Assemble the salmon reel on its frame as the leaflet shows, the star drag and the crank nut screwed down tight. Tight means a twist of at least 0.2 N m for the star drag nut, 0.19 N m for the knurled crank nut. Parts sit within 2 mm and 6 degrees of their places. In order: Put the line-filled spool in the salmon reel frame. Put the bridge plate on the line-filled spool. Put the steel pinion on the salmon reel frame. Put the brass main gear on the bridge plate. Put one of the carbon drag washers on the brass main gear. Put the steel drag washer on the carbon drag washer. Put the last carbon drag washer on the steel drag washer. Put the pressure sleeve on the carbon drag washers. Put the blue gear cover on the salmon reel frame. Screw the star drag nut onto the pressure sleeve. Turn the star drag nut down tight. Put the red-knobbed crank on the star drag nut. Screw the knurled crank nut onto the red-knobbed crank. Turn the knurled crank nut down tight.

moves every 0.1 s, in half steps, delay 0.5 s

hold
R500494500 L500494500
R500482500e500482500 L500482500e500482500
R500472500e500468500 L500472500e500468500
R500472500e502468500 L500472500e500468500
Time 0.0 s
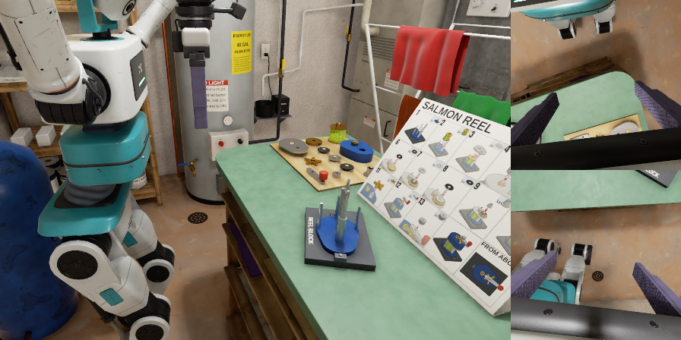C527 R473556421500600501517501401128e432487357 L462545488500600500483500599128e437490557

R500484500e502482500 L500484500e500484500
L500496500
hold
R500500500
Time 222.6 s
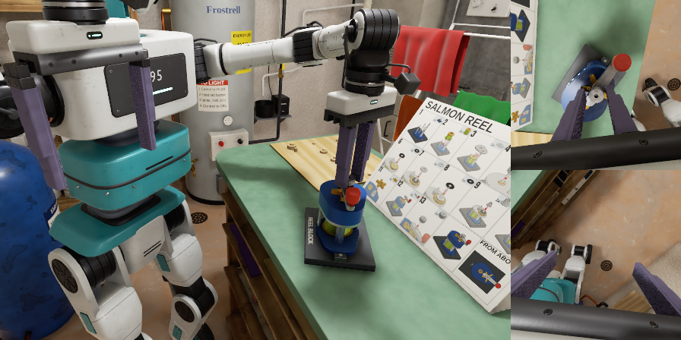C527 R454550349501600500448501414128e381481328 L547578390500600500424500435033e535525463

L500500500500400500500
L500500500500400500500
L500500500500400500500
L500500500500398500500
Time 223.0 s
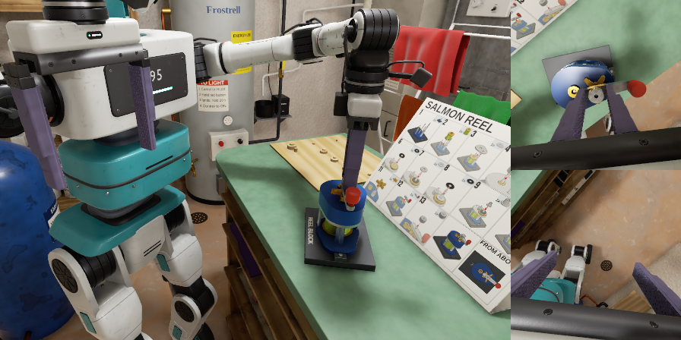C527 R454550349501600500448500414128e381481328 L547578390500600500490500400033e535523463

L500500500500402500500
L500500500500434500500
L500500500500474500500
hold
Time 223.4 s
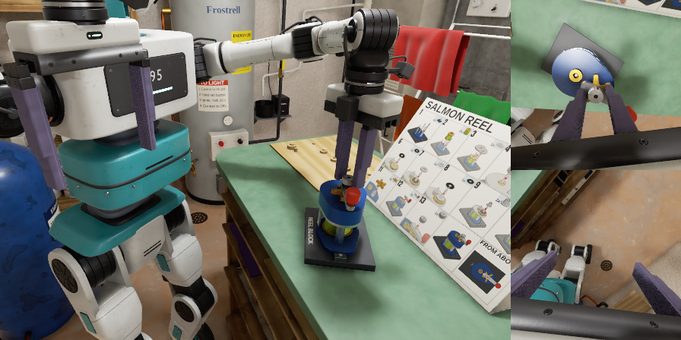C527 R454550349501600500448501414128e381481328 L547578390500600500562500422033e534522463

hold
L498498499500500500467
hold
L500500500
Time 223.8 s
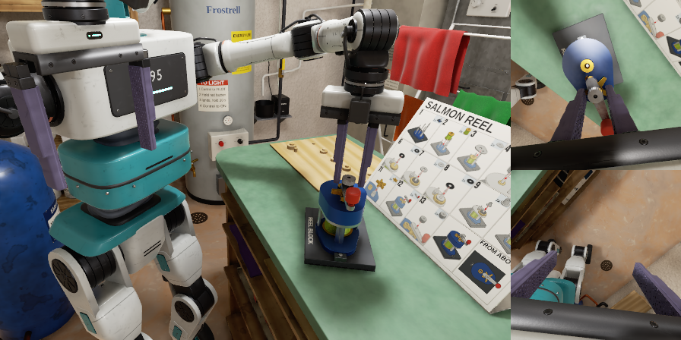C527 R454550349501600500448501414128e381481328 L548578390501600500595499469033e534521463

hold
hold
hold
L500500500500516500500
L500500500500556500500
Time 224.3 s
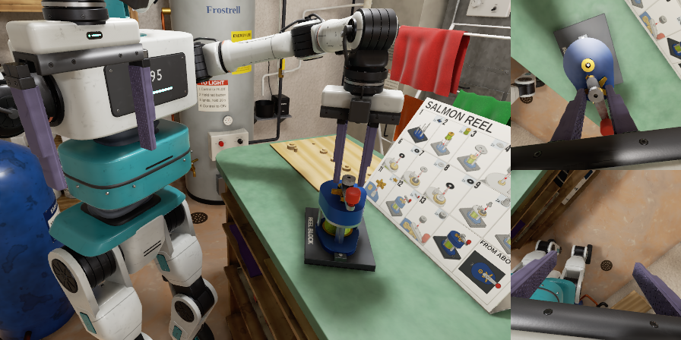C527 R454550349501600500448501414128e381481328 L547578390501600500595499470033e534521463

L500500500500588500500
L500500500500598500500
L500500500500600500500
L500500500500602500500
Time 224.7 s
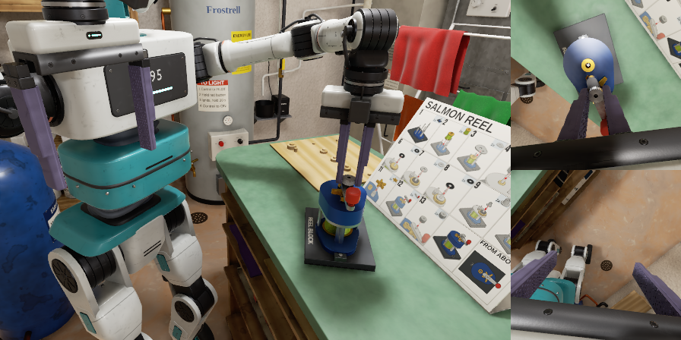C527 R454550349501600500448501414128e381481328 L547578390501600500595499468023e534521463

L500500500500602500500
L500500500500600500500
L500500500500600500500
L500500500500602500500
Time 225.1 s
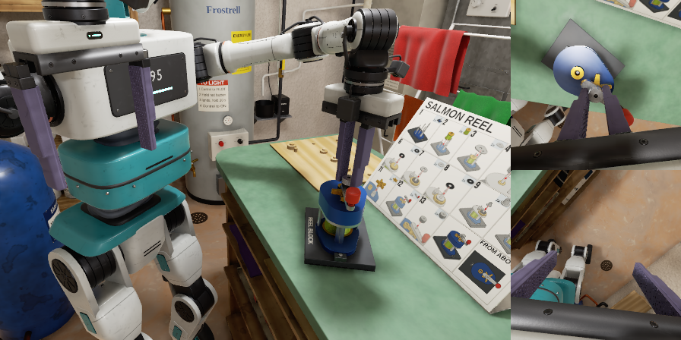C527 R454550349501600500448501414128e381481328 L547578390500600500557499418023e534522463

L500500500500602500500
L500500500500600500500
L500500500500600500500
L500500500500602500500
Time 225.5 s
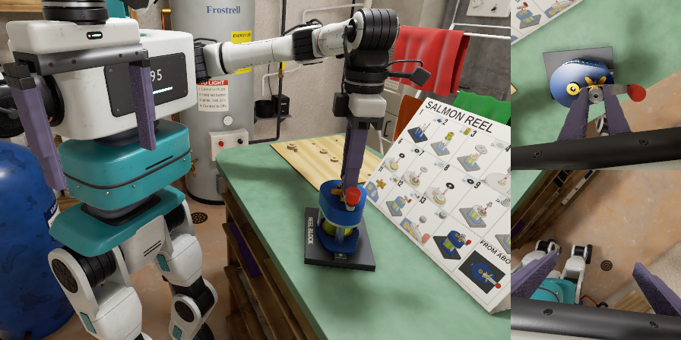C527 R454550349501600500448501414128e381481328 L547578390500600500484500401023e535523463

L500500500500602500500
L500500500500600500500
L500500500500600500500
L500500500500602500500
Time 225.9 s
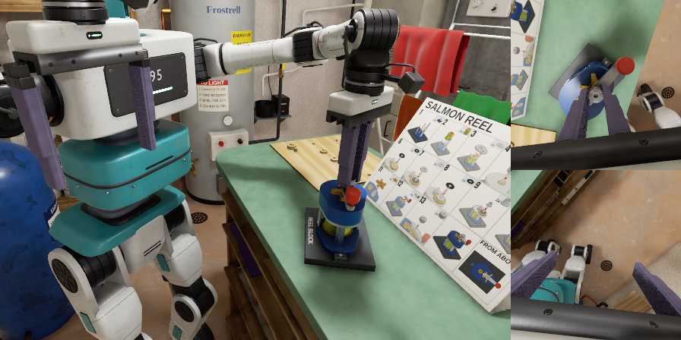C527 R454550349501600500448501414128e381481328 L547578390500600500426500433023e535525463

L500500500500602500500
L500500500500600500500
L500500500500600500500
L500500500500602500500
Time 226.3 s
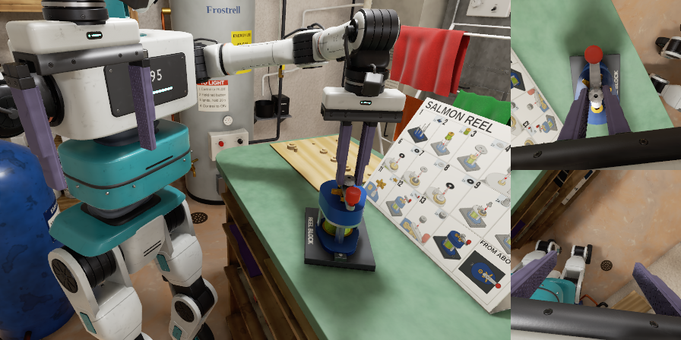C527 R454550349501600500448501414128e381481328 L547578390500600500401500513023e535526462

L502500501500602500500
L502500501500600500500
L502500501500600500500
L502500501500600500500
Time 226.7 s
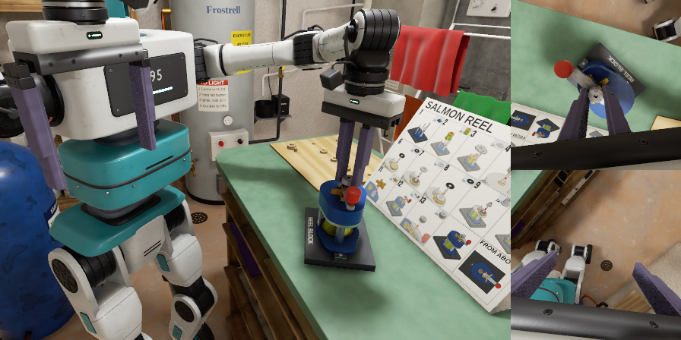C527 R454550349501600500448501414128e381481328 L547578390500600500438500578023e535527462

L502500501500600500500
L502500501500602500500
L502500501500586500500
L502500501500546500500
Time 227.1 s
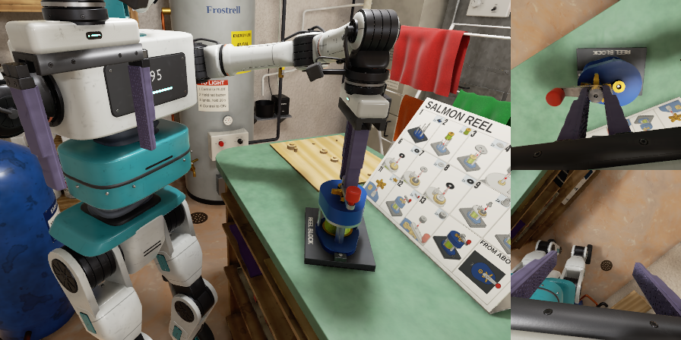C527 R453550349501600500448501414128e381481328 L547578390500600500510500600023e535527462

hold
hold
L502500501500500500510
hold
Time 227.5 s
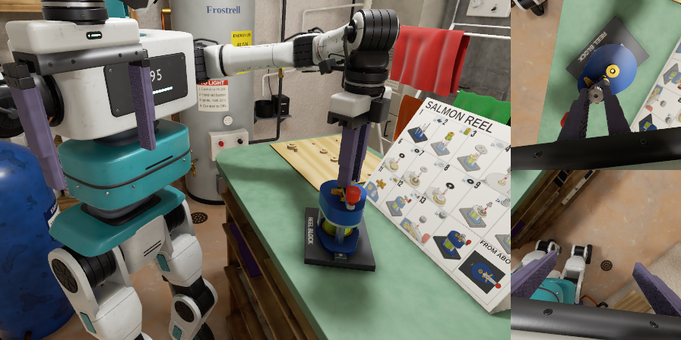C527 R454550349501600500448501414128e381481328 L547578390500600500570500572023e535528462

L502500501500498500500
L500500500
L498500499500496500500
L498500499500466500500
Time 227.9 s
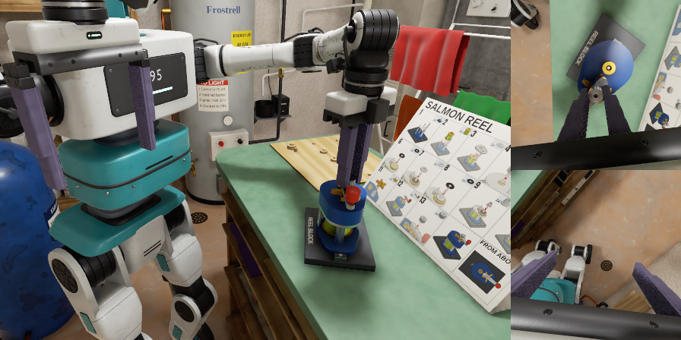C527 R454550349501600500448501414128e381481328 L547578390500600500583500556023e535528462

L500500500500426500500e499494504
L500500500500404500500
L500500500500398500500
L498500499499398502500
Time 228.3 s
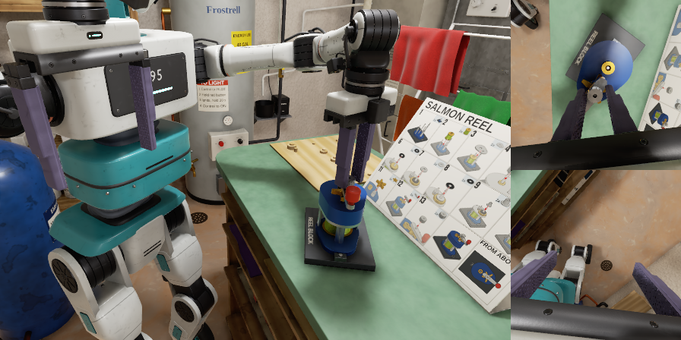C527 R454550349501600500448501414128e381481328 L548578390500600500583500556033e535528462

L500500500499400502500
L502500501500400500500
L500500500500400500500
L500500500500398500500
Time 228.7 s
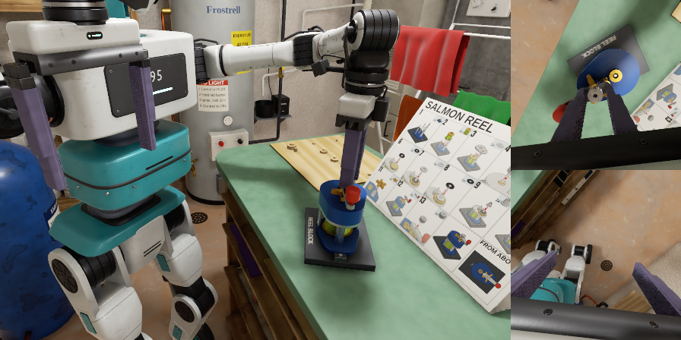C527 R454550349501600500448501414128e381481328 L547578390500600501540499592033e535527462

L500500500500398500500
L500500500500400500500
L500500500500400500500
L500500500500400500500e499490504
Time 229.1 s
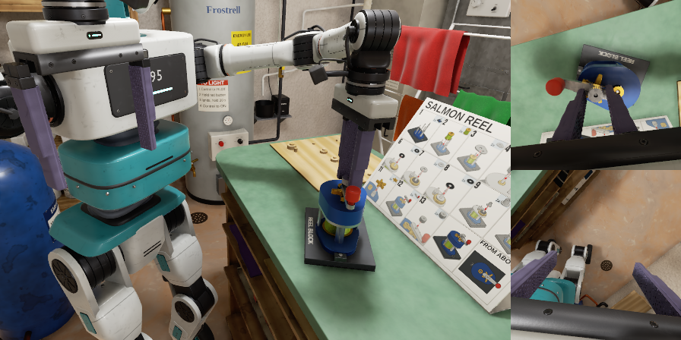C527 R454550349501600500448501414128e381481328 L547578390499600500465500594033e535527462

L500500500500400500500
L500500500500398500500
L500500500500398500500
L500500500500400500500
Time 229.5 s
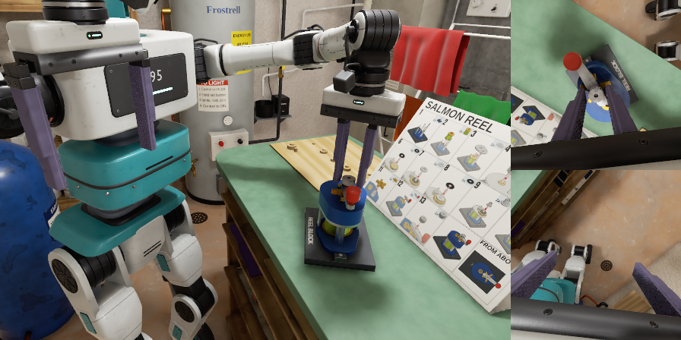C527 R454550349501600500448501414128e381481328 L547578390499600500410500543033e535526462

L500500500500400500500
L500500500500400500500
L500500500500398500500
L500500500500398500500
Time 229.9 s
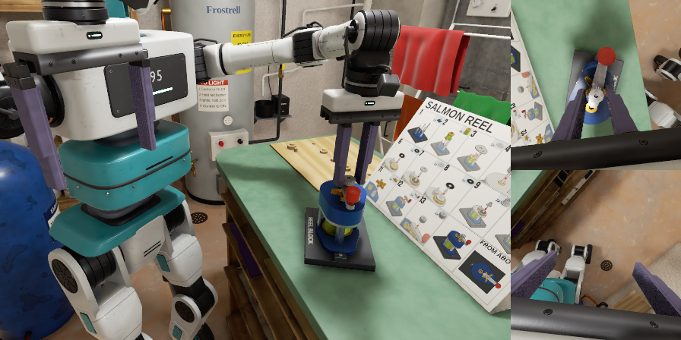C527 R454550349501600500448501414128e381481328 L547578390500600500405499468033e535525463

L500500500500400500500
L500500500500400500500
L500500500500400500500
L500500500502400501500
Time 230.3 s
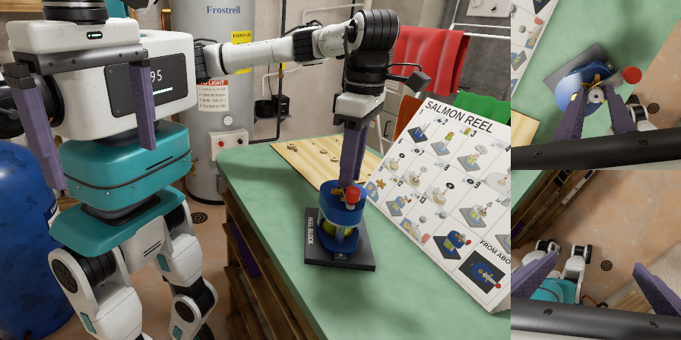C527 R454550349501600500448501414128e381481328 L547578390500600499454499411033e535524463

L500500500502398501500
L500498500500398500500
L500500500500402500500e498486501
L499500502500434500500
